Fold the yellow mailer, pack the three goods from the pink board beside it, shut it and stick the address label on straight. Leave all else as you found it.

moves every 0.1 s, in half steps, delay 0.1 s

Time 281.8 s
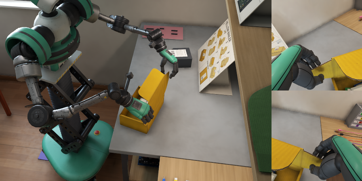C544 R511754473517593533589500454020t515528624i521564625m504561625r487562622l472565609e400733451 L541753539487593465406500534021t515472624i521435625m504438625r488438622l472436609e476731631

R479502507517536488500t500504500i500496500m500495500r500495500l500494500e465518502 L482500509479466504500t500496500i500504500m500505500r500505500l500505500
R474502510521544483500t500504500i500495500m500495500r500499500l500494500 L477502512473458504500t500496500i500504500m500505500r500505500l500505500
R474502510522546482500t500504500i500495500m500495500l500494500 L474502513471456505500t500496500i500504500m500505500r500505500l500505500
R476504514522544479500t500504500i500495500m500495500 L475502508469456501500t500496500i500504500m500505500r500500499l500505500
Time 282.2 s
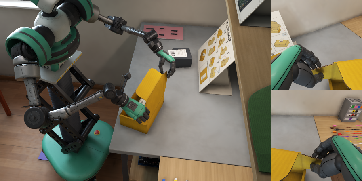C544 R509754474531588537578499437009t515533624i521559625m504555626r487558622l472557610e394736451 L539753539493588452401500515011t515468624i521440625m504444625r487443622l472442609e471735635

R479506517520544478500t500499500i500495500m500499499 L475504503468456498500t500501500i500504500m500504500r500500499
R482506519519544477500i500495500 L473506499470458496500i500504500
R484506523518544474500t501505499i500499499m500497499r500498499l501496500 L471506497470458496500i500505500m500500499r500501500
R486506524515544471500t502513497i499497498m500496499 L471506495469458493500t501498500m500501499l500501500
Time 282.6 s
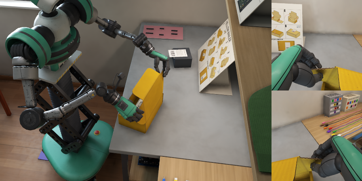C544 R505754476555576535555499416006t514532624i521553626m504554625r487560622l472553610e386744458 L535753540511575435401501484007t514469624i521445625m504448626r487442622l472447609e461743637

R486506527513544472500t503519494i499495497m500494498r501496498 L471506492470456489500t502491498i500502499m500503499l500504500e434550467
R488508531510544472500m501493497r501495498 L469508488472456487500t502485496i500504497m500505498r501505498
R491508534508542473500i500496498m501492496e493540579 L468508485476458488500t503482494i500505497m501507497r501506498
R494506526507528482500i500494497m501491496r500497499 L480506487483472492500t503486496m501508496
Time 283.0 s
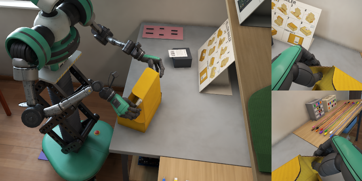C544 R503754480577560521527499404000t514538623i520550624m504554626r488559621l473549609e381754472 L531754540536559428410501456001t514465624i521450624m504447626r487441623l472450609e448753632

Rt503512496i500492497m501490496l499501500 Li499505498m501510495r501506498
Rm501489495 L498502490
Rt503511496
R505500509501498498500
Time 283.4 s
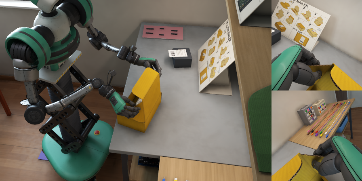C544 R502754482584553511513500401000t514540623i522552624m505554626r487559621l473547608e381757478 L529754539548553430417501444000t514462623i520449624m504447626r488442622l473452609e442757627

Rt503511496i498491496
hold
hold
R506502518501494498500 L490504487497502500500
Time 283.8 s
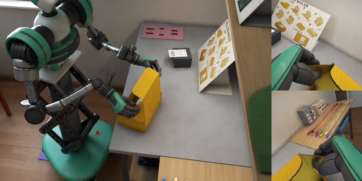C544 R502754482584553511513500401000t514540623i520552624m505554626r487559621l473547608e381757478 L529754539548553430417500444000t514462623i520449624m504446626r488442622l472452609e441757627

R506504528501494496500 L481504482496502499500
R506504533501498496500i500490496l499503501 L478504477496498499500
R508504535501504496500i500488495 L481504472496494499500t502491497i500509497l500497501
R511504532503508497500t502510496i500490496m500489496r500498500l500504501 L484504469496492499500t502491496i500508497m501510496r500504499l501497501
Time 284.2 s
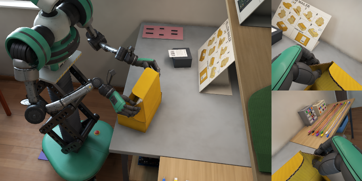C544 R502754484585551510512499401000t515543622i520556626m505557627r487559621l472545608e380758480 L527754539551551431419501441000t515458622i520445625m504444627r488441622l472454608e439758626

R512504533501508498500l500504502 L485504467497492500500
R515504533501508498500 L486506466497492500500
R516504531500508500500 L489506466499492502500i499513495
R516506531502508501500t500505498r501496499 L490506464499492502500
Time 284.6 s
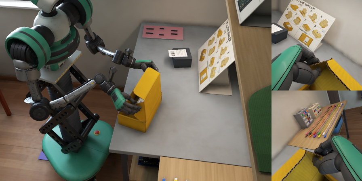C544 R503754486587549501501500400000t516547621i521561627m504561629r487560622l473543607e384760486 L525754537558550435425500433000t516454620i521440627m504440628r487440623l473456607e437760620

R517506529502506501500 L492506465499494502500
R516506525 L494506469
L494506475500504500500
hold
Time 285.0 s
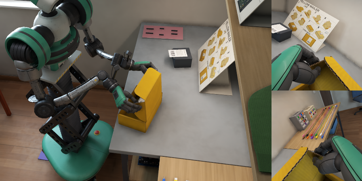C544 R503754488587549494494500400000t516548620i521563627m504562629r487561622l474542606e387760491 L525754535563550440431500428000t516452620i521437627m504438629r487439623l473458606e436761614

hold
hold
R503510528499488502500t500505498i499481494m501483493 L483510479502510501500t501497499i499519494m501517493
R496514537497484503500t500506497e486500489 L469512481503512500500t501496498
R487518538496482502500i499479493m501482493 L461516484503514497500
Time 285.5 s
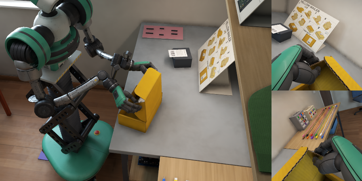C544 R503754488587549495494499400000t517549620i521564628m504563629r487561622l474542606e387761491 L525754535563550441431501428000t516452619i522436628m504438629r487439623l473458606e435761613

R485520529494484501500t500509496r500498499 L463520488504516495500i498520493m500518493r501507497e488498534
R483526530494482498500r500498499 L464524487503516493500e489496540
R483526530493484497500 L470526489503516493500t500495498
R493522525 L479524491t499490496i499520494m501513495
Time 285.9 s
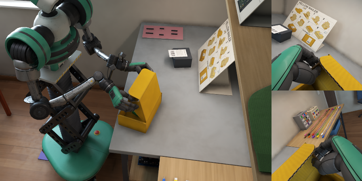C544 R499756492588548497500494400004t518544622i521565628m504561629r488556621l472549609e381760488 L518756536563548438428506431002t517456621i521436627m504441629r488444621l471455608e432761620

R502516520500490500500 L490516487502510501500t499490496m501514494
hold
hold
hold
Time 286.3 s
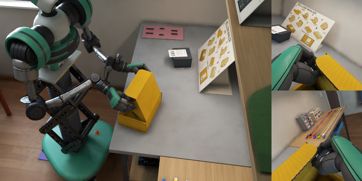C544 R496758493589545498502491400004t518544622i521566628m504560629r488555620l472549609e378760487 L516757537563546437426509433003t518457622i520436628m503442629r488446620l473451609e431760623

R499520517497484500500t499510496i499479494m501486494 L485522490503512497500t499491497m502513494
R488530518493476499500t499509497r500501500 L473534496505518491500t499492497i500519494m502512494r500499500
R481538521490472500500t499508497 L468540498506522489500t499493497i500518494
R482538516488472498500i500480494m500487494 L473540499508524491500t499493497
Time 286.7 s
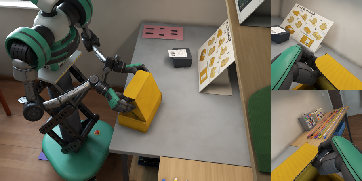C544 R495760493590544501507488401005t518543622i521566628m504559629r488555620l472549609e374759484 L514759538563544436425513435003t518458622i521436628m504443628r488446620l473451609e429759627

R484540510491472498500m500488495 L477540500506526492500m500510495
R485542506491470498500t499510496m500490495r500501501e467472448 L482540503507526495500i499518495m500509496
R487542500493470499500t499510496m501493497e471468443 L488538506505528497500
R487540497494472501500 L494538508504526498500m501506498r500499501
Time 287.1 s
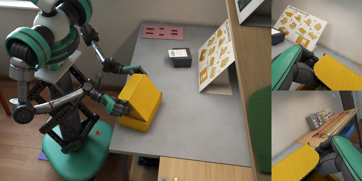C544 R490766494590542510520479404006t518540623i522566628m503556628r488556621l472549609e365755476 L510765540558542430419521446004t518459622i521435628m503445627r488445620l473451609e428756638

R493530499497480503500i499482495r500499500 L497528503503520500500
Li499515495
R505510507500492503500i498484495 Li499514496r500501500
hold
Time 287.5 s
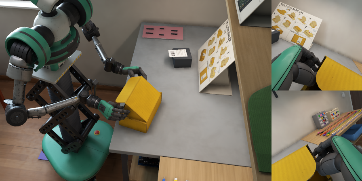C544 R487770493589541518530476408006t517539623i522564628m504556628r488556621l472549609e361751470 L509769543552541425414524454005t517462623i521438627m503445627r488444621l473451609e428753644

hold
Rt502512496m500494498r500499500
L499506492503508503500t500494498i500507498m500503499
L501506493503512503500t500499500i500500499m500501500
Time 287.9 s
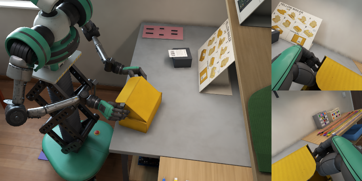C544 R487770493589541519531476408006t517538624i521563627m504556628r488556621l472549609e361751470 L509769543551541425414524455005t517462623i521438627m503445627r488445621l473451609e428752644

Rt502514495 L502506494500518503500t500501500i500499500m500499500r500499500l500499500
L505504497500520503500t500501500i500499500m500498500r500498500l500498500
L497502503502526501500t499502500i500499500m500498500r500497500l500497500e529466541
L481498511502538501500t499502499m500498499r500496500l500496500
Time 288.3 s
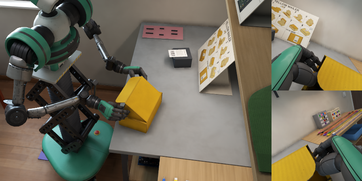C544 R487771493589541519531476408006t517538624i521563627m503556628r488555621l472549609e361751470 L509770542545541421411524462011t517464624i521434628m503443628r488444621l473450609e431750648

L479494539502538501500t498510500i500496498m500488499r500491500l500490500
Rt501514494r500499500 L496486582502524501500t498518500i500494497m501486497r500488500l499479500e487426580
L508474586508508493500t497524500i500489497m501486498r500485500l498478501e467442561
Rt498512495i499489497m501498499 L506458553518502484500t496520498i500490499m501487499l500484501e481458539
